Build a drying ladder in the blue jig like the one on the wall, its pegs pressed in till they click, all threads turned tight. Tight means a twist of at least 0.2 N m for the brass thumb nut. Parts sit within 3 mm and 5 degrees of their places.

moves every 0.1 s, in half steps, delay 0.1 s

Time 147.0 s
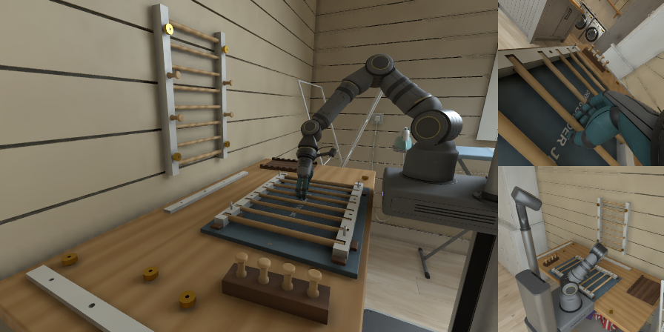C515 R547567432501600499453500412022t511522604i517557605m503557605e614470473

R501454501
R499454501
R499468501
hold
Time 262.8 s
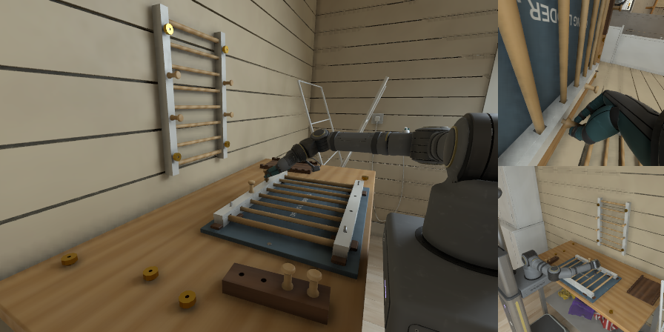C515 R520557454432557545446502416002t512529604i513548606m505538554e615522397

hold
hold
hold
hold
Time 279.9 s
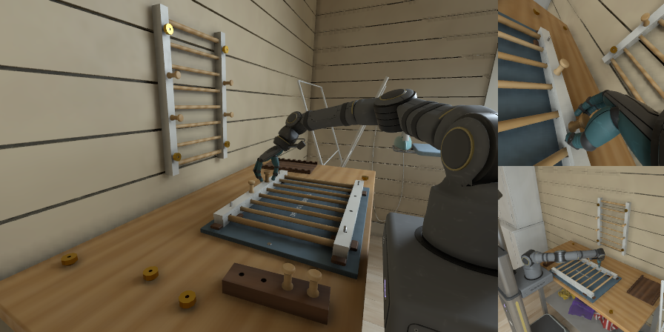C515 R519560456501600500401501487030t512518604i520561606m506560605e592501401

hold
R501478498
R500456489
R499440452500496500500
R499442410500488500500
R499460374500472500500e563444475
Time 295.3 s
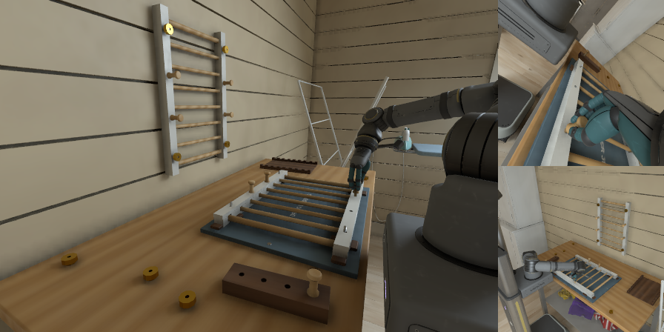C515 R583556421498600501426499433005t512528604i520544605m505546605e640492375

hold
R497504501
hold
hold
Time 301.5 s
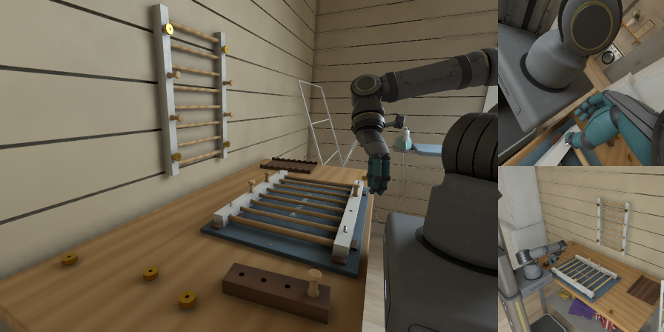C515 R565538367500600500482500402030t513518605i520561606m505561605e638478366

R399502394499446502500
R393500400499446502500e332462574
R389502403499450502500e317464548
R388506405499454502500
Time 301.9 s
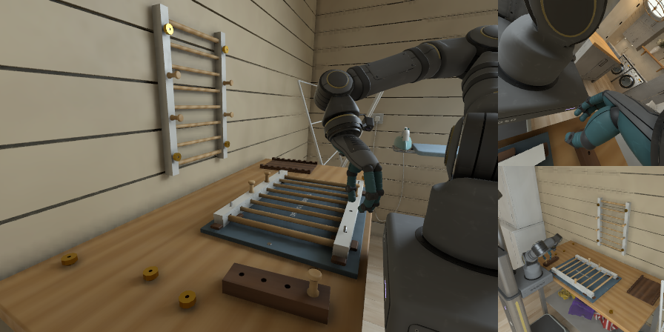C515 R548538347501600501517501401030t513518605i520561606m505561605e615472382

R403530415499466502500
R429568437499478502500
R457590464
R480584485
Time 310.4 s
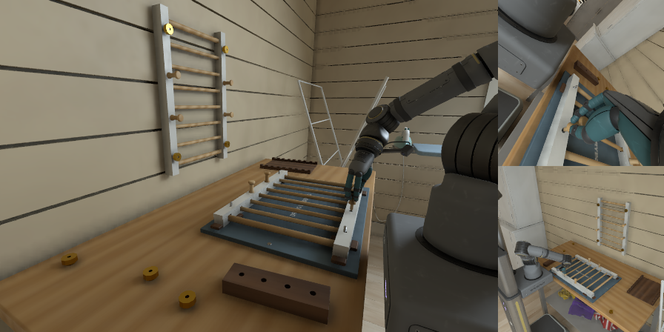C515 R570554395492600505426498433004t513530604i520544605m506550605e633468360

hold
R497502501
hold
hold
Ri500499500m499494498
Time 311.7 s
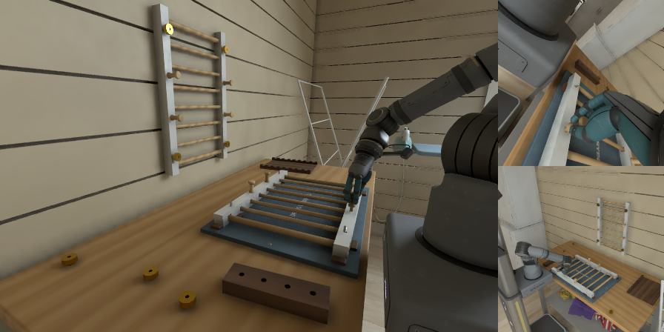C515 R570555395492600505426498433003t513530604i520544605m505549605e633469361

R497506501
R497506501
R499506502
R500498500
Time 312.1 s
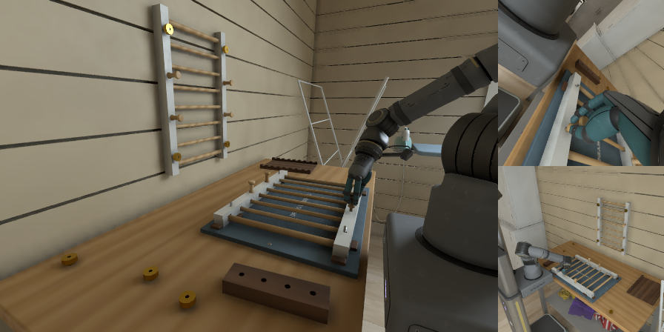C515 R570556395492600505426498433003t513531604i520544605m505549605e633469361

hold
R497498501
hold
hold
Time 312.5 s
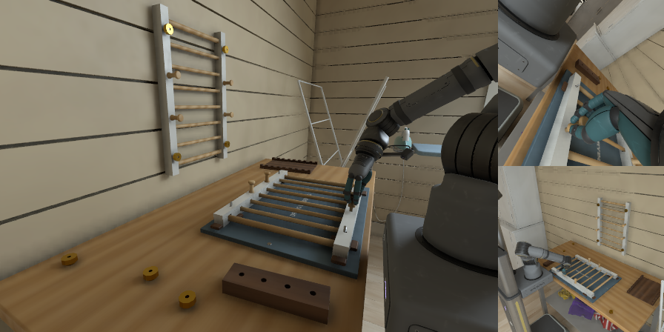C515 R570556395492600505426498433003t513530604i520544605m505549605e633469361

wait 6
R498498499
R498496499
R498494499t498506498i500501500m500494497
hold
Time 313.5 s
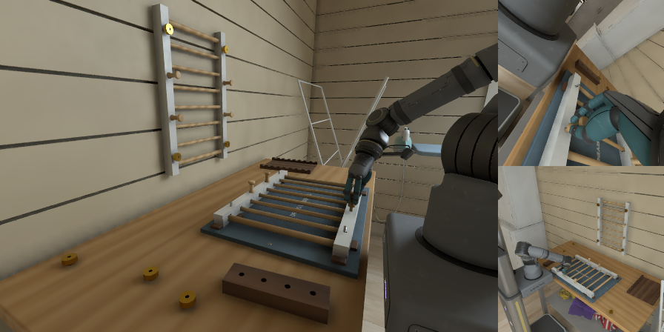C515 R569555395492600505426498433003t513530604i520544605m505549605e633469361

R499496502
Rt499506498i499497499
hold
hold
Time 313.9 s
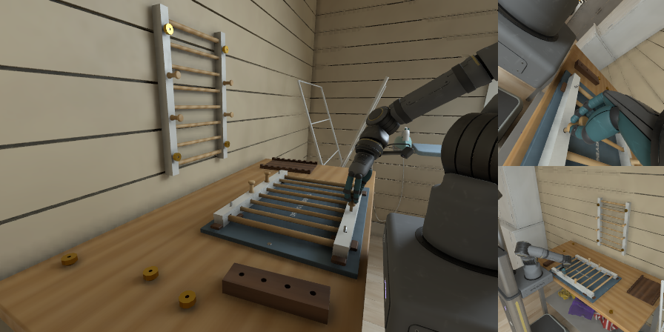C515 R570555395492600505426498433004t513530604i520544605m505549605e633469360

hold
hold
R498500499
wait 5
R500502500
R500504500
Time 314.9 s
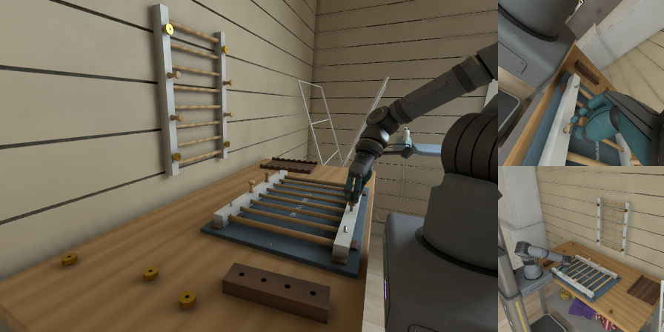C515 R570555394492600505426498433003t513530604i520543604m505549605e633469360

hold
R498504499
R498506499
R497506501
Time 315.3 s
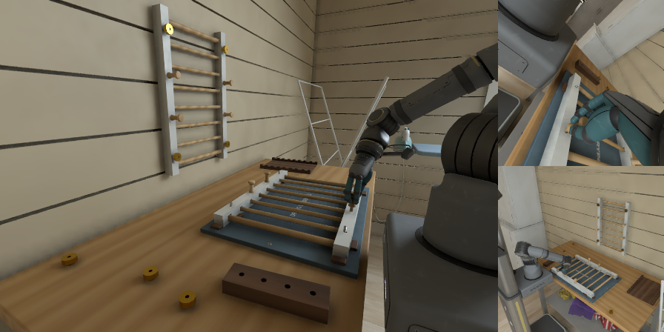C515 R570556394492600505426498433003t513530604i520543604m505549605e633469360

R497506501
R497504501
R500504500
R500504500
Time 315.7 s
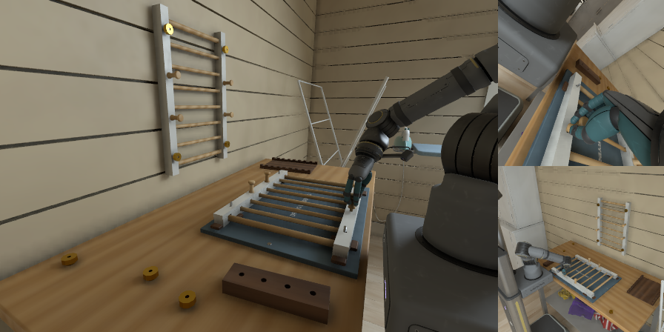C515 R570557394492600505426498433003t513530604i520543604m505549605e633469361

hold
R497502501i500499500
hold
hold
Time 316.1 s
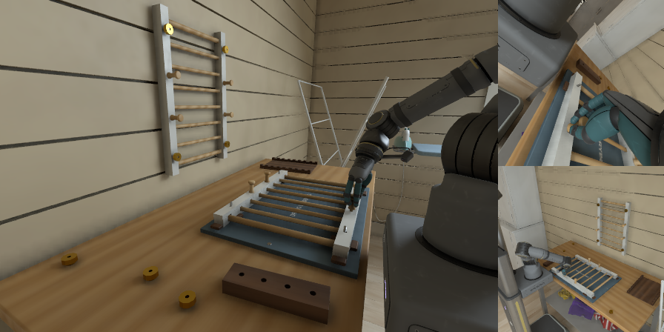C515 R570557394492600505426498433003t513530604i520543605m505549605e634469361

hold
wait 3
R497502501492500492500
R497504503489498485500
R497504503489500485500
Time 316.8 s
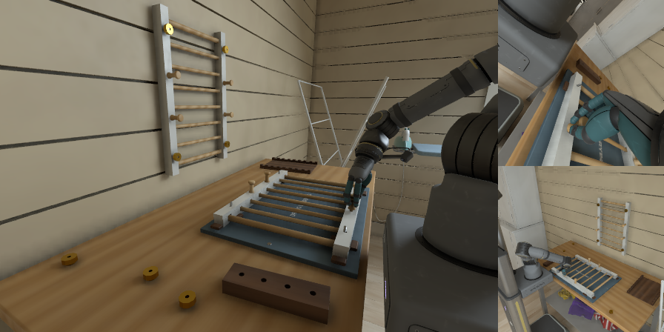C515 R570557394493600504426498433003t513530604i520543605m505549605e633469362

R497502501495500491500
hold
hold
R500504500t500511496i499497499m500493497
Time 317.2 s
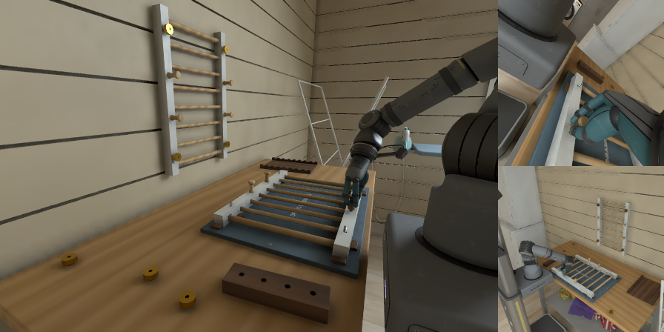C515 R569558394500600500426500433003t512530604i520543605m505549605e630468365

R500510500t500515495i498495498m500491496
R500514500
R498516499
R498516499i500498499
R499518502t499512495i500497498
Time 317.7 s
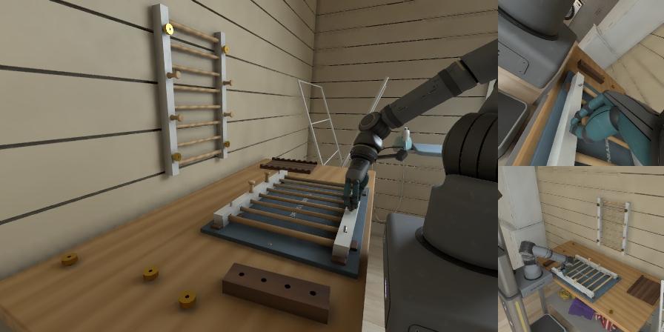C515 R569559394500600500426500433000t513532604i518540604m505549605e630469366

R499520502
R498522504t501512495i499498499m500493497
R499520502
R499522502t500508498i500501501m500495499
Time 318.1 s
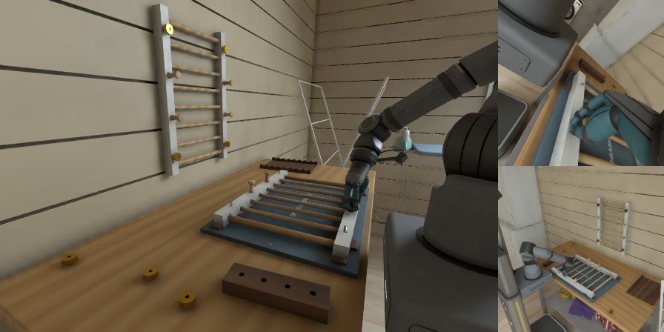C515 R570561394499600500426499433001t513531604i519540603m506549604e630470367

R499524502t500505499i501502501m499496500
hold
hold
Rt500506499i500499500
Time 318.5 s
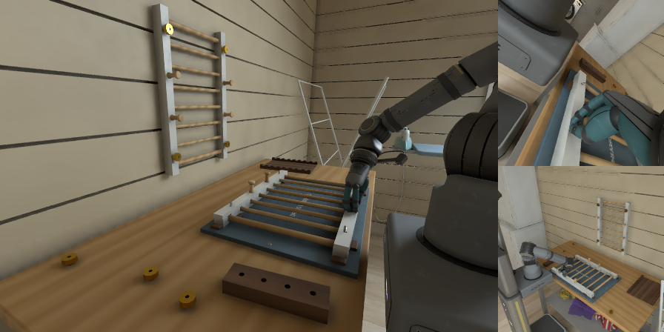C515 R570561394500600500426500433001t514531603i519542604m505550605e630470367

R497520503t500507498m500495499
Rt500508497i499498499m500494498
R497518503t500506498i500500499m500496499
R497512501t499499500i501508501m500502500
R499506502t499490501i502515502m500509501
R497502501t499487501i501518501m500511501
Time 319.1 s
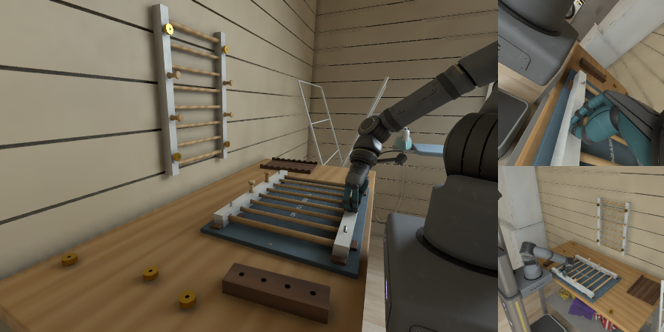C515 R570561394500600500426500433003t514531603i520544604m506550604e630470367

R497500501t498485501i501518501m500511501
Rt498487501i500515500m500509501
Rt499490501i499510500m499506501
Ri499503500
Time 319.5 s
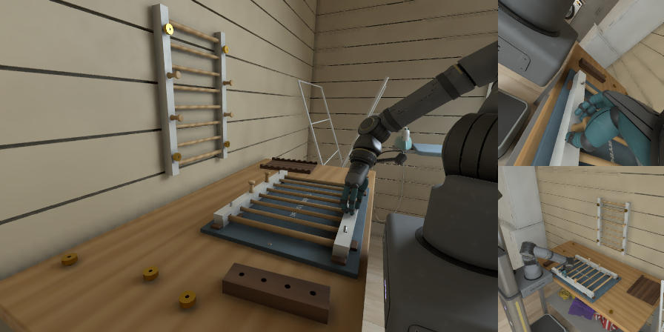C515 R569561394500600500426500433032t513517604i520563605m506561605e630470367

Ri500497500
R499502502t500506499i500498500m500499499
Rt501514498i500496500m500495499
Rt502521496i499494500m500492498
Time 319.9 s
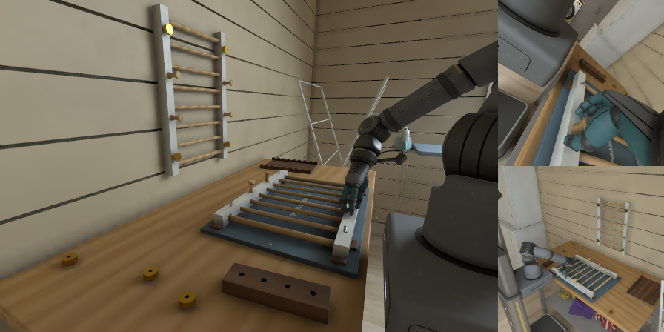C515 R570561394500600500426500433034t512516604i520563605m505562605e630470367

R498490499t502515497i499495500m500494499
R500470500t500501500i500499500m500501500
R490440498t499487502i501505500m501507501
R475410492t499484502i501506500m501508501
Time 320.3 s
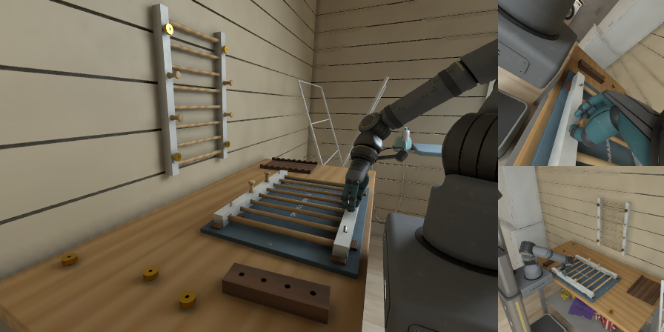C515 R570558394500600500426500433017t514529602i519559605m505558604e630469366

R446412479t499486501
R412442462501500498500m500503501
R384474451t500497500
R371492445502500496500
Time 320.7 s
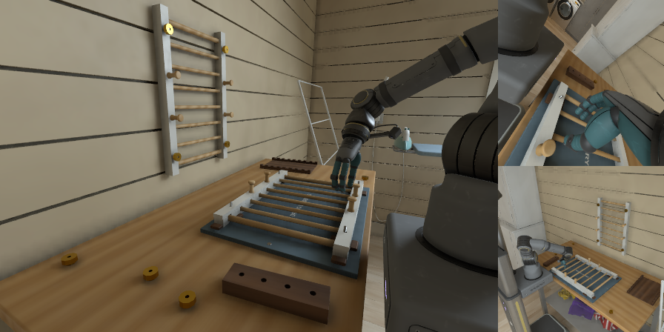C515 R559544390501600501426501433038t513513604i520564605m506565605e626463360

R368498444503500497500t500501500
R368502444503500497500
R368502444503500499500
R368500444503500499500
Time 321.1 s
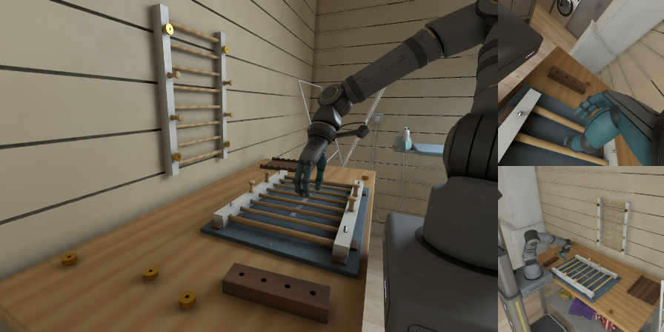C515 R532544378504600502426504433038t513514604i520564605m505565605e609458368

R368500444503500497500
R368500444505500498500
R365500445505500498500
R365500445
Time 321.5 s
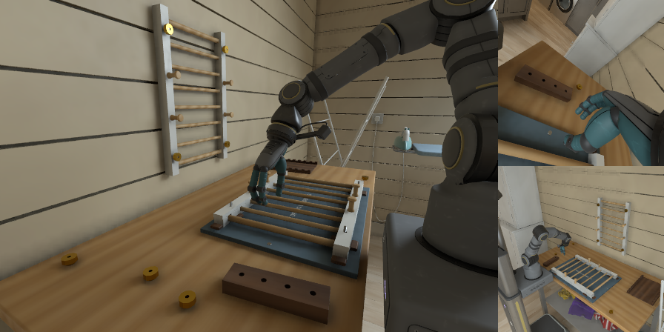C515 R511544369506600504426507433038t513514604i520564605m505565605e595458371

R366500443503502499500
R368502444503502497500
R368500444505500498500
R367502445505500498500
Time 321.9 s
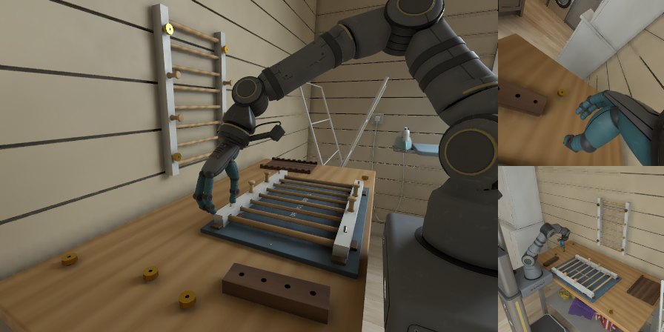C515 R486544358508599506426510433038t513514604i520564605m505565605e574462373

R370510447
R376528449503500499500
R402560458503500499500
R441600475
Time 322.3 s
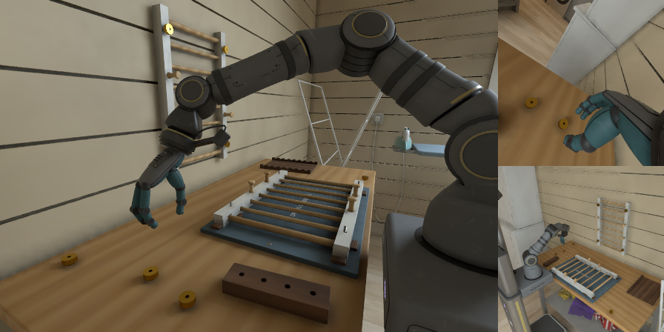C515 R463546348510599508427512433038t513514604i520564605m505565605e553472369

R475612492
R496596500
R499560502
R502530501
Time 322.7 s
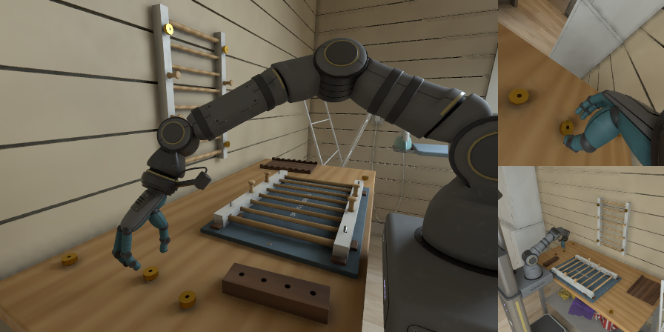C515 R458564346510599508427513433038t513514604i520564605m505565605e543483368

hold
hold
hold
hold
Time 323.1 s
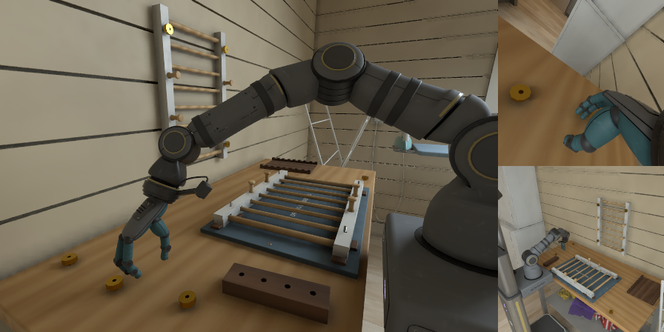C515 R458567346510599509427513433038t513514604i520564605m505565605e542485368

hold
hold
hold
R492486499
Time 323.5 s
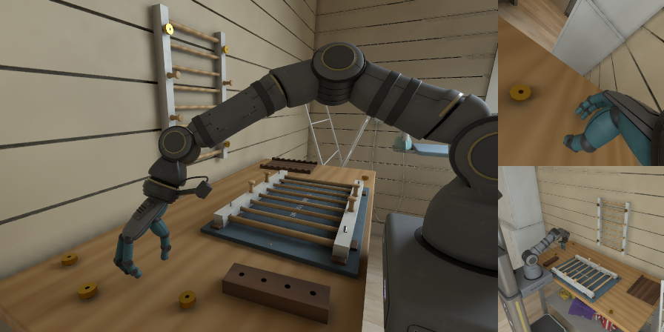C515 R458567346510599509427513433038t513514604i520564605m505565605e542485368

R478476491
R448478478
R425490468
R430508470
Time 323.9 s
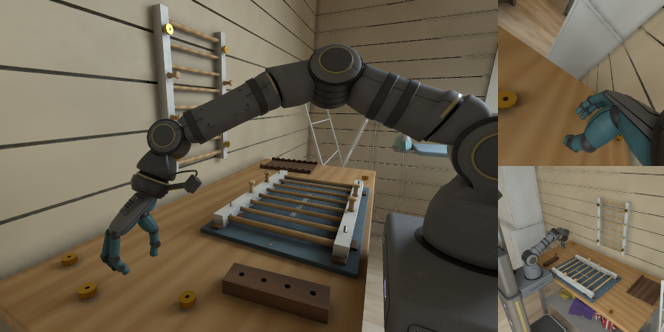C515 R450563342510599508427513433038t513514604i520564605m505565605e537489363

R454520480
R482516492
R494508499
hold
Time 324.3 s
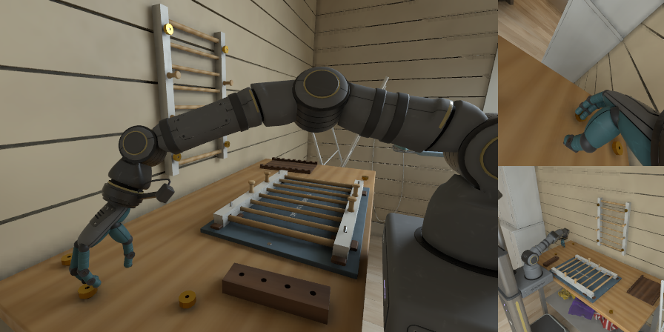C515 R444566340510599509427513433038t513514604i520564605m505565605e532496359

hold
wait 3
R502494501500506500500
R499488502500512500500
R496476500500522500500
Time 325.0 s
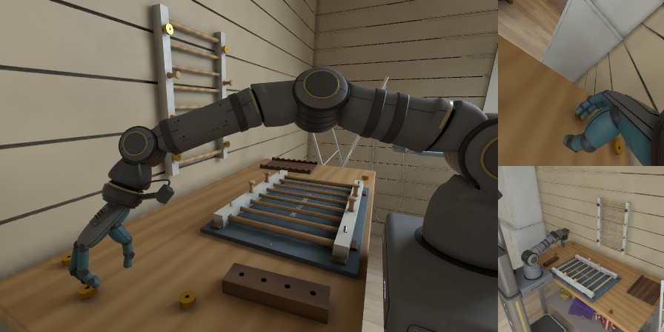C515 R444566340510599509426513434038t513514604i520564605m505565605e532496359

R491470496499532502500
R482472492500540500500
R472482488500542500500
R465494485500542500500
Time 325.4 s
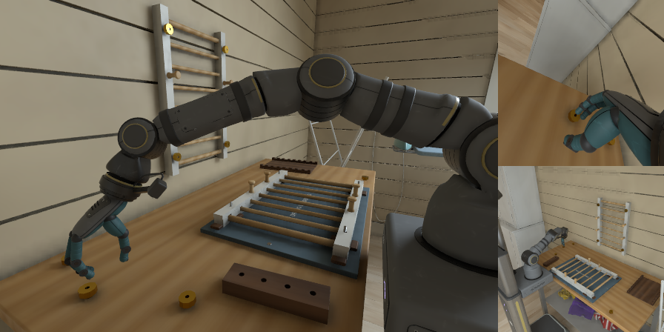C515 R442562339511599507415513449038t513514604i520564605m505565605e533491356

R465504485500542500500
R472516488500540500500
R482526492501538503500
R493526497501530503500
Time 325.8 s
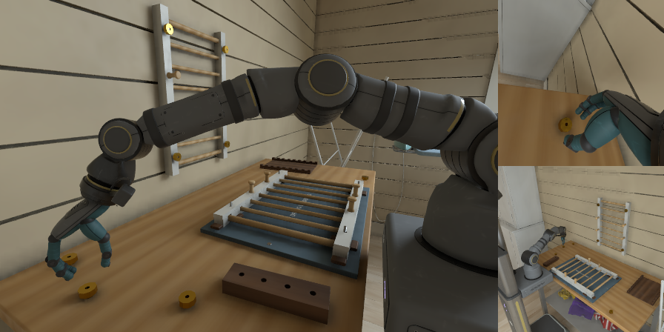C515 R436562336513599503405513473038t513514604i520564605m505565605e530493349

R498518499502520501500
R501508503500510500500
hold
R501500503
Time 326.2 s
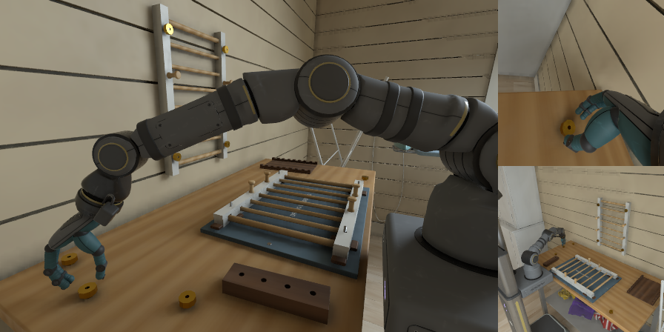C515 R435566335513599502402513488038t513514604i520564605m505565605e530494345

hold
hold
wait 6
R506506501
R509514499
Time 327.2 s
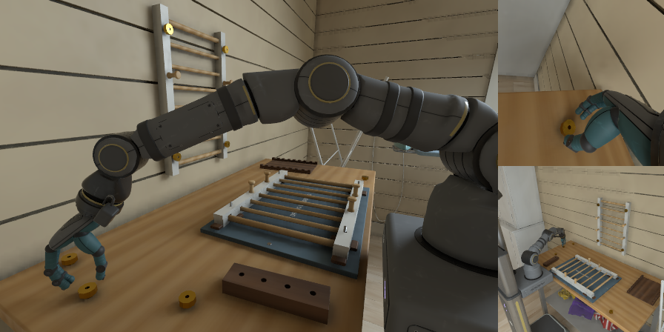C515 R435566336513599502402513488038t513514604i520564605m505565605e530494345

R508522501
R504522502
R501518503
R500512500
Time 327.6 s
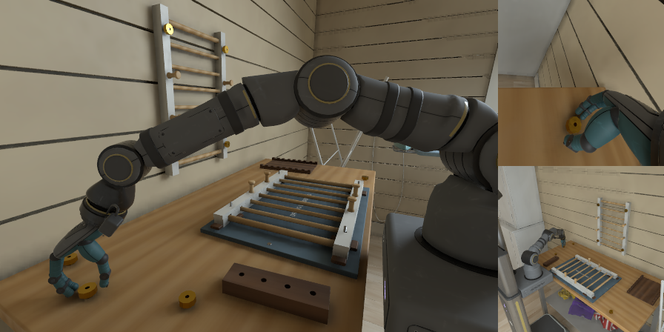C515 R436570335513599502402513488038t513514604i520564605m505565605e530494346

R500506500
hold
hold
R501498503
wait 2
Rt500505500i500496500m500495500
R502498501
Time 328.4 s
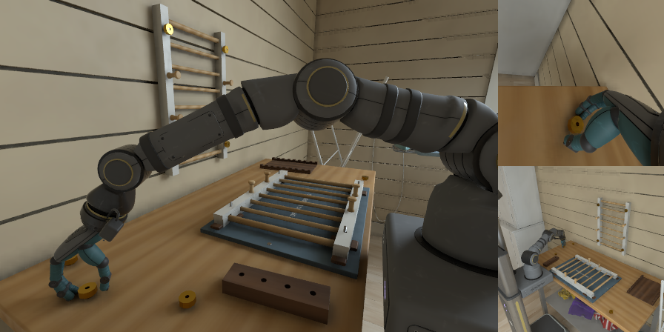C515 R436571335513599502402513488038t513514604i520564605m505565605e529495346

Ri500496501m500495500
Rt500503500i500496500m500495500
Rt500503500i500495500m500495500
Rt500503500i500494500m500495500
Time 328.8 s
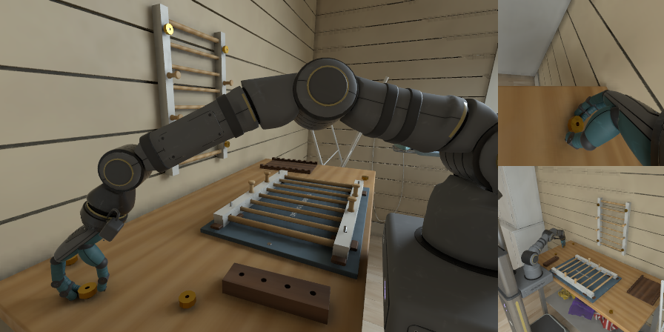C515 R436571335513599502402513488028t513519604i520560605m505559605e529495346

Rt500503500m500495500
Rt500501500i500495500m500499500
Ri500499500m500499500
Rt500506499i499498499m500497499
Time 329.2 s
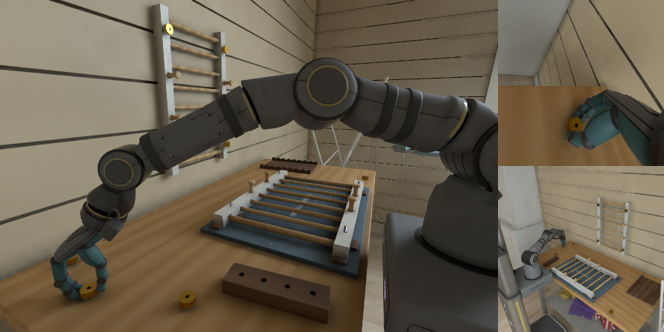C515 R436571335513599502402513488022t513520604i520555606m505555606e529495346

Rt500509498i499497499m500496498
hold
Rt501509498i500495499m500495498
hold
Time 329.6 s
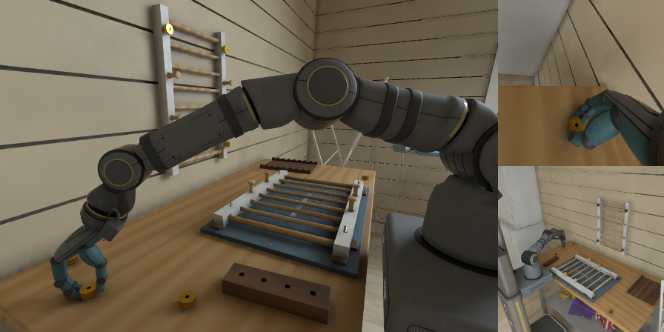C515 R436571335513599502402513488021t513521604i520555605m505554605e529495346

hold
R501494503
R501488503
R501472503
